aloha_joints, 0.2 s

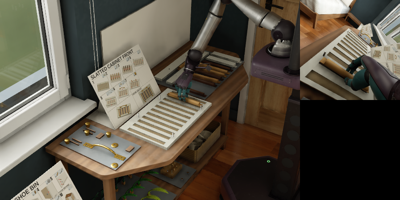R joints 8 73 23 93 -132 -23 44, 471 203 40, 0 3 -100, 0 100 3, 16, tips 15 31 124, 23 62 125, 6 62 125, -10 43 56, -22 42 51. Torso joints 796. Base. Camera -543 1997 1382, 47 -69 -55, -83 -56 -1
[0.134, 1.266, 0.407, 1.630, -2.306, -0.398, 0.768, 0.16, 0.015, 0.031, 0.124, 0.023, 0.062, 0.125, 0.006, 0.062, 0.125, -0.010, 0.043, 0.056, -0.022, 0.042, 0.051, 0.796, 0.000, 0.000, 0.000]

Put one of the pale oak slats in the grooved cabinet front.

[0.127, 1.287, 0.400, 1.611, -2.312, -0.406, 0.760, 0.01, 0.016, 0.040, 0.122, 0.023, 0.059, 0.125, 0.006, 0.059, 0.124, -0.010, 0.042, 0.056, -0.021, 0.041, 0.051, 0.796, 0.000, 0.000, 0.000]
